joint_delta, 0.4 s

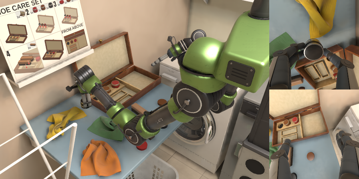R joints 17 8 140 53 -104 103, 528 -240 1102, 64 0 -77, -14 -98 -11, 126, tips 0 -75 146, 12 74 147, -12 74 147. L joints 1 31 88 21 -78 155, 709 181 977, 9 -5 -99, 88 -47 10, 44, tips 0 30 145, 12 -32 146, -12 -30 146. Torso joints 619. Base. Camera -179 808 1815, 53 -61 -59, -75 -66 -1

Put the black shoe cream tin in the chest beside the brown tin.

R500500500501500500500t500500500 L410559392427579584485t500485496i500514497m500513497 B500500500
